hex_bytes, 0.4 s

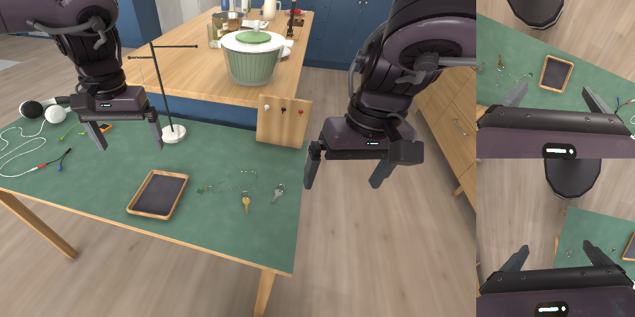R 184 306 262, 0 100 -1, -100 0 -2, 110. L -228 307 367, 0 100 -1, -100 0 -2, 110. Base. Camera 542, 0 69 72, 100 0 0

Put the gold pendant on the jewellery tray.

8198157FA7FB7F980000081B8138008047F98000007F2800808
